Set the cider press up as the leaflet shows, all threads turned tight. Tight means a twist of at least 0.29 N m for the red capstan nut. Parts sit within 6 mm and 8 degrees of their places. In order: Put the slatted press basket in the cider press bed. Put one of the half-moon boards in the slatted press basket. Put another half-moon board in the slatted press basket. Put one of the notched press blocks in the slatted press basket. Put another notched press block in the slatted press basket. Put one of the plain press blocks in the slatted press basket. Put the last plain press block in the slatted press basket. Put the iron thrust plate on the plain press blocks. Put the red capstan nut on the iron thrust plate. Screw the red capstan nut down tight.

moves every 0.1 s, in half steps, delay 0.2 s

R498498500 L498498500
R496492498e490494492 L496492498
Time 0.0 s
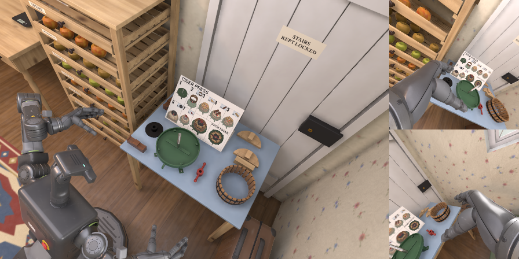C556 R507721283536544582593492464096t515488623i521606624m504606625r487607622l472604602e484766210 L424717392592539496497496400096t515512623i521394624m504394625r487393622l472396602e336734423

R492476494502500498500e470478475 L492476494502500498500e516490502
R490458492e453456463 L490456492e522478502
R490442492e451438461 L490442492e524468500
R494438496e463430469 L494438496e520466496
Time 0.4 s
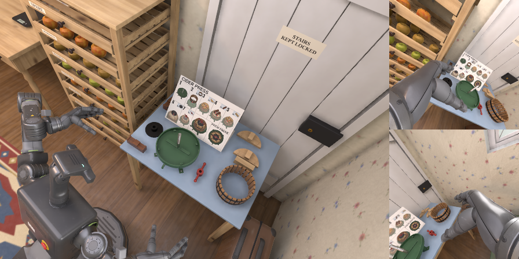C556 R507719282536543583593491464096t515488623i521606624m504606625r487607622l472604602e483765209 L423714392592539496497497400096t515512623i521394624m504394625r487393622l472396602e337733423

R496450500e474442477 L498452500e514470496
R500460502e478452480 L500462502e506474496
R500466502e480456480 L500466502e500476496
R498460500e478450480 L498460500e502472494
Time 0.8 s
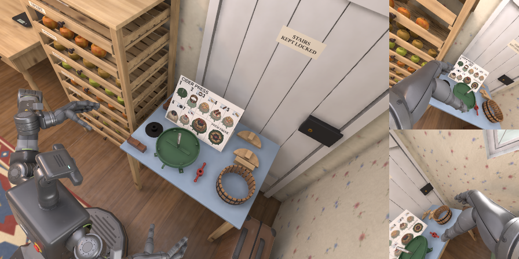C556 R506708281536543583593491464096t515488623i521606624m504606625r487607622l472604602e475752203 L422704391592539496497497400096t515512623i521394624m504394625r487393622l472396602e341727422

R498460502e480450480 L498462500e502474494
R500462502e480450482 L500464502e504478494
R500466504e482452482 L500468504e504480496
R502462504e478444480 L502464506e508480496
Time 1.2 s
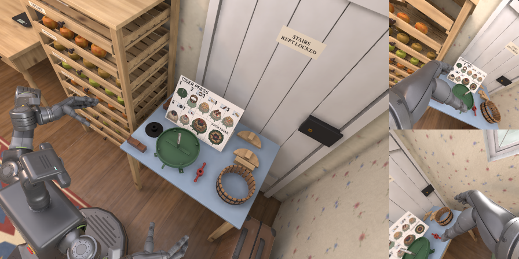C556 R506701281536543583593491464096t515488623i521606624m504606625r487607622l472604602e471743199 L422697391592539496497497400096t515512623i521394624m504394625r487393622l472396602e341721421

R502464506e472436475 L502466506e510482496
R502472506498500500500e466440475 L504476506498500502500e514492496
R502490506498500502500e472460481 L504492508e518504502
R502498506e484484492 Le514512500
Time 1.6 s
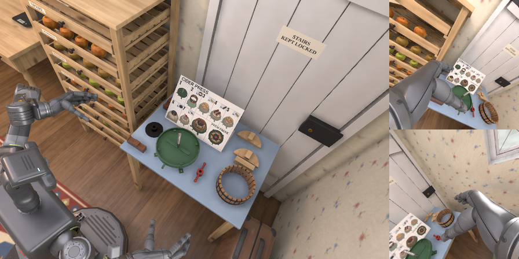C556 R507694282536543583593491464096t515488623i521606624m504606625r487607622l472604602e467732195 L423690391592539496497497400096t515512623i521394624m504394625r487393622l472396602e343717420

hold
L500498502
R498496500 L498496500
hold
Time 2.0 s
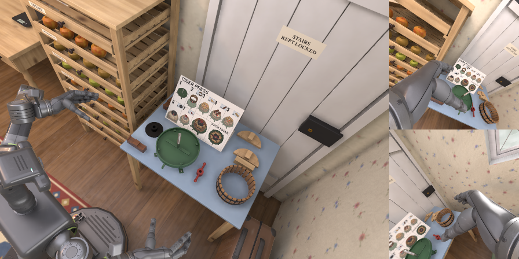C556 R507694283536544582593492464096t515488623i521606624m504606625r487607622l472604602e463727193 L424690392592540496497496400096t515512623i521394624m504394625r487393622l472396602e345719420

hold
L500500502
L502504502498504502500
L504510502498506504500e504512502
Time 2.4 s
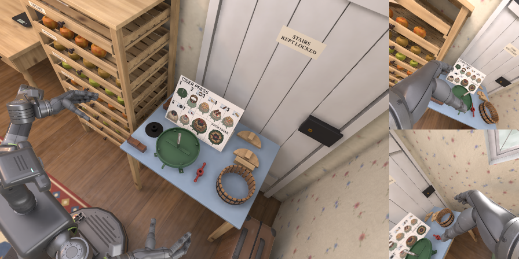C556 R507694282536544582593492464096t515488623i521606624m504606625r487607622l472604602e463727193 L423690392592539496497497400096t515512623i521394624m504394625r487393622l472396602e345718420

L506514502498508504500e508522504
L508518502498512504500e510530504
L510522502496514506500e510536506
L510526504496516508500e512542506
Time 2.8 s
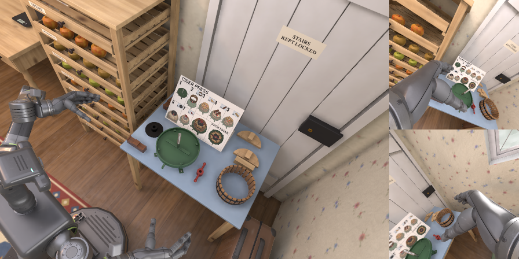C556 R507694282536544582593492464096t515488623i521606624m504606625r487607622l472604602e463727193 L425692392591541492493495400096t515512623i521394624m504394625r487393622l472396602e346721420

L510530504496518508500e512546504
L510532504496520506500e510554504
L510536504494522506500e510562502
L510540506492524504500e510568498
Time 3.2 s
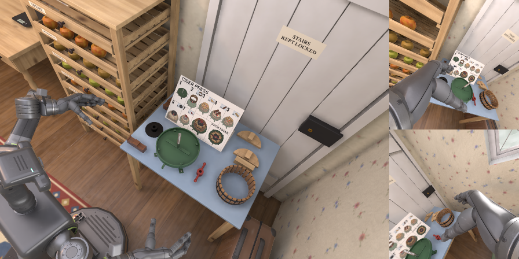C556 R507694282536544582593492464096t515488623i521606624m504606625r487607622l472604602e463727193 L427698392587545481482492402096t515512623i521394624m504394625r487393622l472396602e348728421

L508544508492526504500e506574496
L506546510492526502500e504582494
L504546512492526502500e502584490
L500548514492526500500e500586482
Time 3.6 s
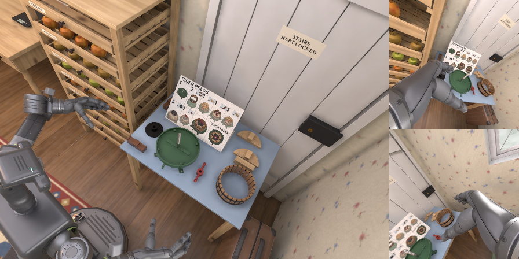C556 R507694282536544582593492464096t515488623i521606624m504606625r487607622l472604602e463727193 L428706392581547465467487407096t515512623i521394624m504394625r487393622l472396602e349741421

L496554518492524496500e494592476
L492556522492522494500e489596472
L489560526492520492500e485596466
L485560528492518490500e479594458
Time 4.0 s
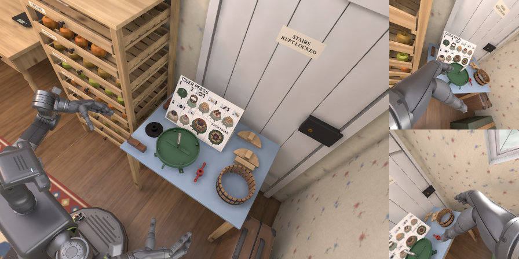C556 R507694282536544582593492464096t515488623i521606624m504606625r487607622l472604602e463727193 L428716394574544449452483414096t515512623i521394624m504394625r487393622l472396602e349758418

L479564532492516488500e473594449
L473568533492512488500e469592443
L467574537492508488500e463590437
L461576537494504486500e457584431
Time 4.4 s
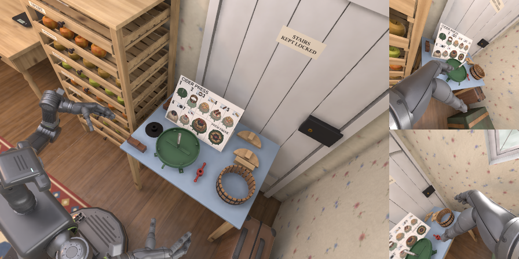C556 R507694283536544582593492464096t515488623i521606624m504606625r487607622l472604602e463727193 L425727399570536438440482422096t515512623i521394624m504394625r487393622l472396602e345776411

L455580539494500486500e451578425
L449584539496496488500e448570419
L443588539498494490500e446562413
L435590537500490492500e442554409
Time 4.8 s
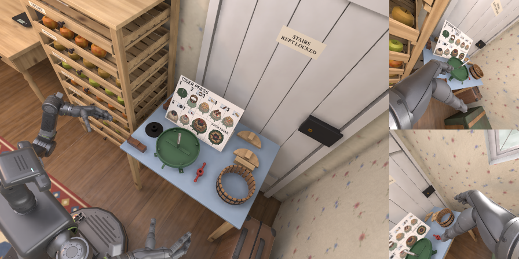C556 R507694282536544582593492464096t515488623i521606624m504606625r487607622l472604602e463727193 L418742406572526435437484424096t515512623i521394624m504394625r487393622l472396602e337793398

L427590533502486492500e438546407
L421590530502484496500e436536405
L417588526504482498500e436526405
L412588522506480502500e436516405
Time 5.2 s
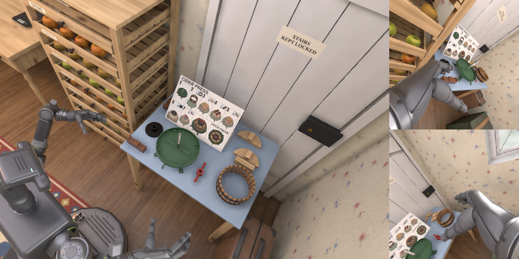C556 R507694282536544582593492464096t515488623i521606624m504606625r487607622l472604602e463727193 L405759413578522441442488419096t515512623i521394624m504394625r487393622l472396602e326804380

L410584516508480504500e438508407
L408578512508480508500e440498411
L404574508508480510500e442490413
L404568504510480512500e444486417
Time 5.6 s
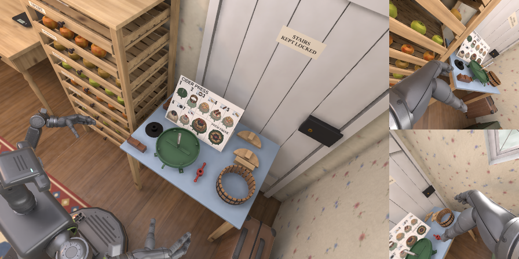C556 R507694282536544582593492464096t515488623i521606624m504606625r487607622l472604602e463727193 L389776418584525453453491412096t515512623i521394624m504394625r487393622l472396602e313808362

L404560500510482514500e447480423
L408552496510482516500e451476429
L412546494510484516500e457474433
L416540492510486518500e461472439
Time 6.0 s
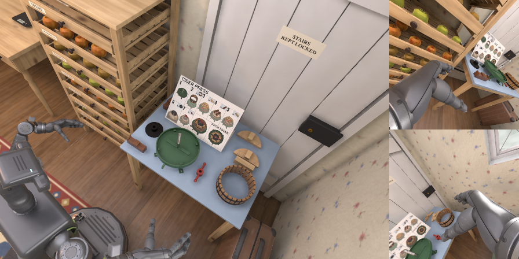C556 R507694282536544582593492464096t515488623i521606624m504606625r487607622l472604602e463727193 L370789419587535466466494406096t515512623i521394624m504394625r487393622l472396602e302805346

L422532492510488518500e465470447
L428526491508490516500e469470453
L436520491506490514500e473472457
L446516493506492514500e477474466
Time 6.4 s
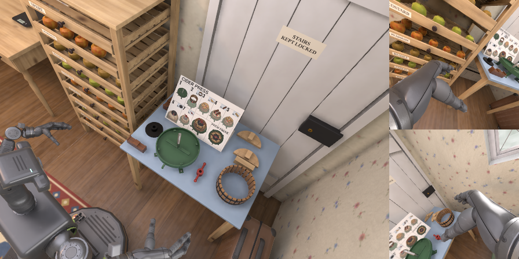C556 R507694282536544582593492464096t515488623i521606624m504606625r487607622l472604602e463727193 L353797418585547477476497403096t515512623i521394624m504394625r487393622l472396602e294800334

L454512493506494512500e483478472
L464508495504496510500e486482478
L472506495502498506500e490486482
L484504498502498504500e492490488
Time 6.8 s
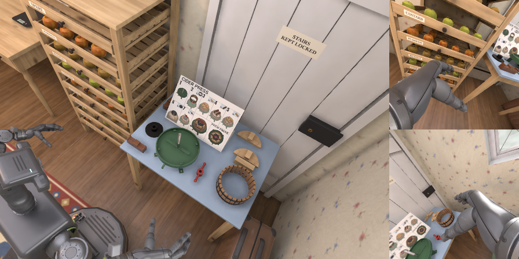C556 R507694282536544582593492464096t515488623i521606624m504606625r487607622l472604602e463727193 L343800416582555484481499402096t515512623i521394624m504394625r487393622l472396602e290795327

L492502500e496496492
hold
hold
hold
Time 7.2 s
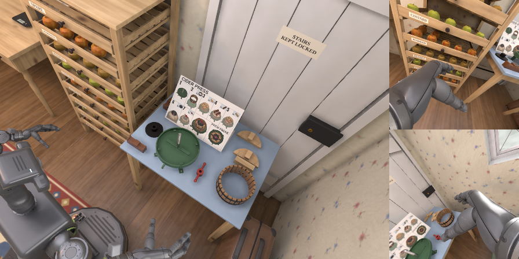C556 R507694282536544582593492464096t515488623i521606624m504606625r487607622l472604602e463727193 L340801416581557485482500402096t515512623i521394624m504394625r487393622l472396602e288793325

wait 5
R500500506502498500500
R500500514506496504500
R495504526510492510500
R493506540516488516500e512496506
R489508552522484520500e514496508
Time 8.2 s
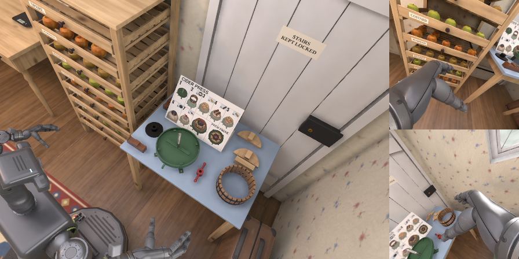C556 R506694284534543584594494466096t515488623i521606624m504606625r487607622l472604602e463728193 L340801416581557485482500402096t515512623i521394624m504394625r487393622l472396602e288793325

R483510562527482529500e518498508
R477512570531478537500e526498515
R473512575535476545500e530500517
R466510581541472555500e534502521
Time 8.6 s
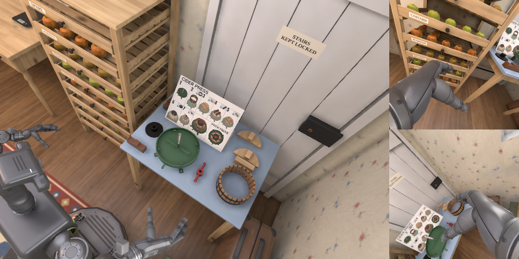C556 R503696294519533593596513476096t515488623i521606624m504606625r487607622l472604602e467727195 L340801416581557485482500402096t515512623i521394624m504394625r487393622l472396602e288793325

R460512585543472565500e536504523
R454510585543472575500e538504525
R450508585542474587500e541504529
R448504581540474597500
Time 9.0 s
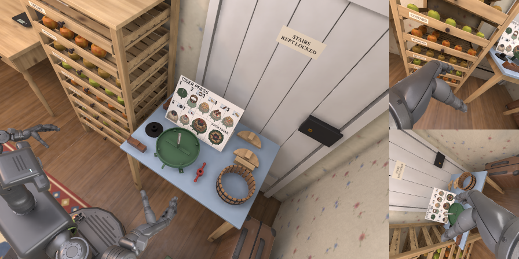C556 R496697310493508599586551502096t515488623i521606624m504606625r487607622l472604602e473727199 L340801416581557485482500402096t515512623i521394624m504394625r487393622l472396602e288793325

R446502579538474609500
R449502575534474621500
R453500571527474631500
R457500567519476638500
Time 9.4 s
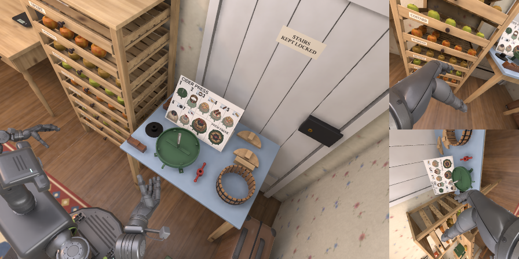C556 R485696325484472594535588533096t515488623i521606624m504606625r487607622l472604602e482728205 L340801416581557485482500402096t515512623i521394624m504394625r487393622l472396602e288793325

R463500563511476644500
R471504561503476648500
R481508560497476652500
R487514560491474656500
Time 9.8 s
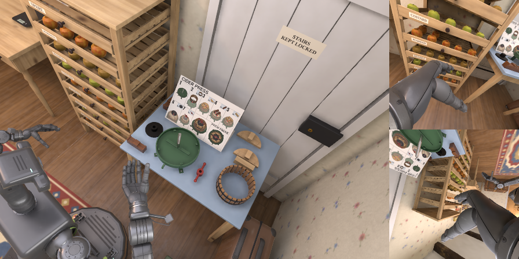C556 R478696337507453588448574543096t515488623i521606624m504606625r487607622l472604602e491731214 L340801416581557485482500402096t515512623i521394624m504394625r487393622l472396602e288793325

R493520560485474658500
R497526560481474656500
R501534560477476654500
R503544560475478652500
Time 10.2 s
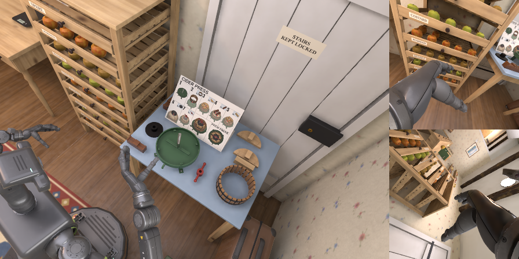C556 R477700348530479593404491528096t515488623i521606624m504606625r487607622l472604602e499736224 L340801416581557485482500402096t515512623i521394624m504394625r487393622l472396602e288793324

R503550558473480648500e521534554
R503558556471482643500e517536554
R503564554471484637500e515534550
R503572552471488631500e511536550
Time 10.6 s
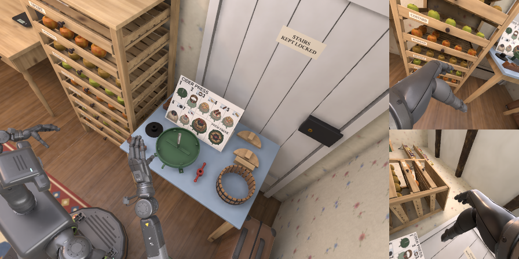C556 R477710360515520597452416525096t515488623i521606624m504606625r487607622l472604602e504743235 L340801416581557485482500402096t515512623i521394624m504394625r487393622l472396602e288793324

R501576548472492623500e509534546
R497578544472496615500e505534544 L502498502
R493580538472500607500e503532542
R491578532472502595500e501530538
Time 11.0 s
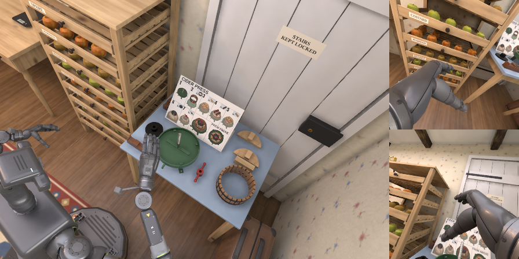C556 R476725369481536592529413540096t515488623i521606624m504606625r487607622l472604602e507749245 L340801416581557485482500402096t515512623i521394624m504394625r487393622l472396602e288793324

R489578526472504587500e499526534
R488572522475506576500e499524530
R486562516477506564500e497520528 L500498500
R486558512479506554500e498518524
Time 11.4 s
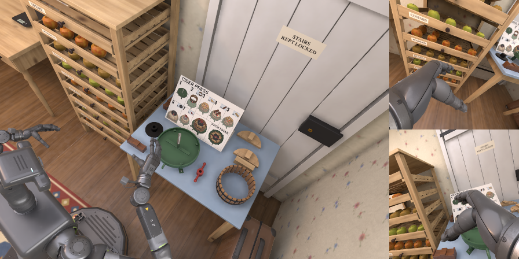C556 R473740375460532586574456551096t515488623i521606624m504606625r487607622l472604602e507756252 L340801416581557485482500402096t515512623i521394624m504394625r487393622l472396602e288793325

R490548508483508544500e498514518
R490538506485506534500
R494528504490504524500
R496516502494502514500
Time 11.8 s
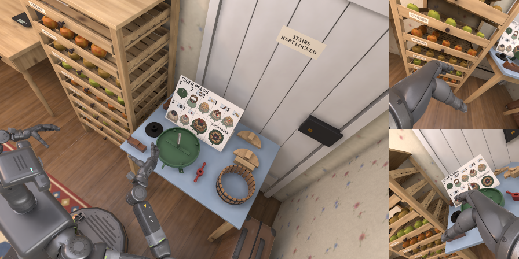C556 R470751377454527584586490550096t515488623i521606624m504606625r487607622l472604602e507759257 L340801416581557485482500402096t515512623i521394624m504394625r487393622l472396602e288793325

R500508502
hold
hold
R500498500500500500500
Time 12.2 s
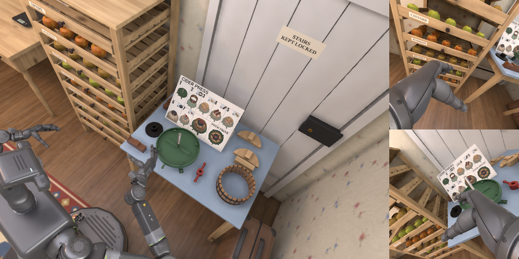C556 R469754378452526584587500549096t515488623i521606624m504606625r487607622l472604602e506761258 L340801416581557485482500402096t515512623i521394624m504394625r487393622l472396602e288793325

hold
R512498496498506500500t500505501i500495501m500495500r500495500l500497502
R536496489496516500500t500510501i500490501m500489500r500489500l500492504
R564494481492528500500t500511501i500488501m500488500r500488500l500491505e504480482
R593490472490540502500t500513500i500488500m500488500r500488500l501492504e506472478
R611484468488550504500t500512500i500489500m500488500r500488500l501493503e506470482
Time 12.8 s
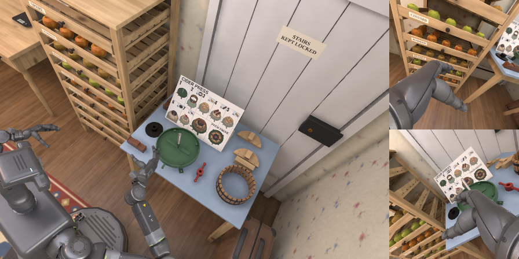C556 R474753377458527586590501544089t515495624i521598626m504599625r488599622l472599605e506761258 L340801416581557485482500402096t515512623i521394624m504394625r487393622l472396602e288793325

R621482466486554504500t500512500i500489500m500488500r500488500l501491502e506474490
R623478466486556506500t500513500i500488500m500488500r500488500l500489502e506476502
R627480466486558508500t500512500i500488500m500488500r500488500l500488500e508478512
R625478466486558508500t500510500i500489500m500488500r500489500l500488500e508480520
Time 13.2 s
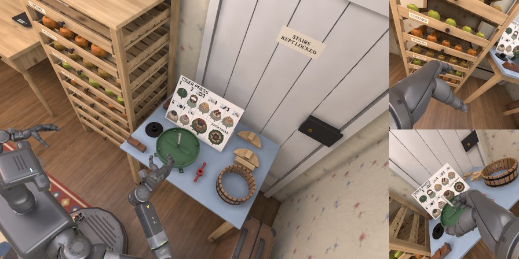C556 R495751370486534593599505513060t515509624i521584626m504584625r488584622l473588609e507755254 L340801416581557485482500402096t515512623i521394624m504394625r487393622l472396602e288793325

R625480468486558508500t500508500i500495500m500495500r500495500l500491500e507482526
R625482470488556510500t500502500i500496500m500496500r500496500e505484532
R629486471490558512500t500502500e505486536
R627492470492556512500t500504499i500495499m500497499e505488542
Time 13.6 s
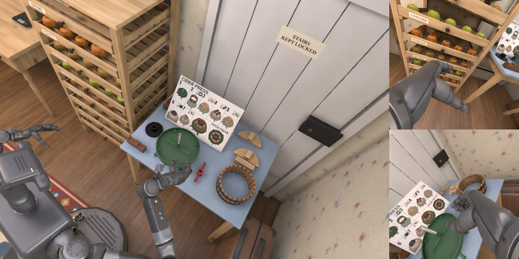C556 R521747363519543588596510474037t515521624i521573626m504573625r488573622l473575609e509751257 L340801416581557485482500402096t515512623i521394624m504394625r487393622l472396602e288793325

R627494470492558512500t500501500i500499500m500499500e505488546
R627500470494552512500i500501500e503490544
R631504469496546512500e501490536
R631514469496532508500i500501500e500494518
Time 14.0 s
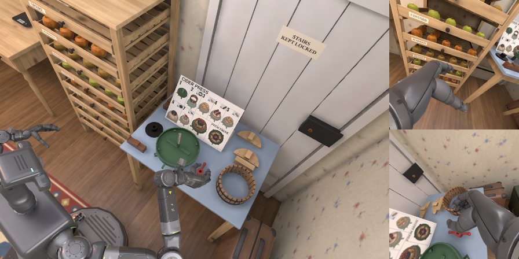C556 R546746357546550573579515440032t515523624i521569625m504571625r488571622l473574609e510749264 L340801416581557485482500402096t515512623i521394624m504394625r487393622l472396602e288793325

R631520467498518504500e500496500
R631530467e500500488
R629542465e500506488
R623554468e498510496
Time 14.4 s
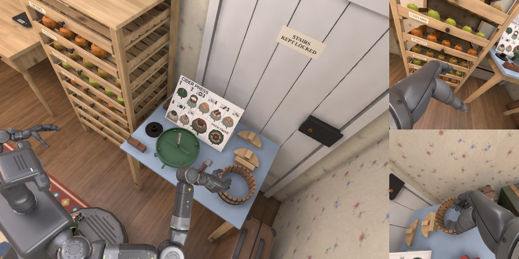C556 R571749350556554563565518426034t515522624i521571625m504571625r488571622l473574609e510747268 L340801416581557485482500402096t515512623i521394624m504394625r487393622l472396602e288793325

R615564470
R607574474
R592584476
R574580481
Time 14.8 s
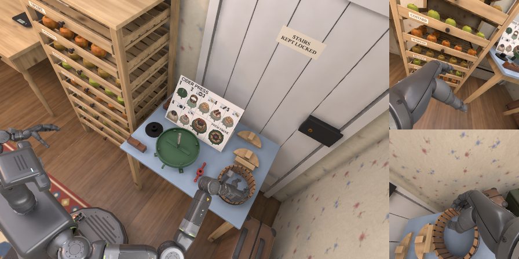C556 R595760343556554562565518426034t515522624i521571625m504571625r488571622l473574609e510748268 L340801416581557485482500402096t515512623i521394624m504394625r487393622l472396602e288793325

R552566485
R532544493
R514520496
hold
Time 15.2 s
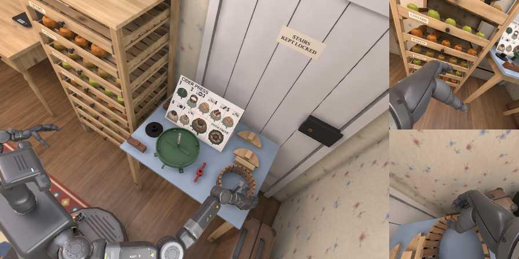C556 R608774339556554562565518426034t515522624i521571625m504571625r488571622l473574609e509752273 L340801416581557485482500402096t515512623i521394624m504394625r487393622l472396602e288793325

hold
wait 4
R500496502
hold
hold
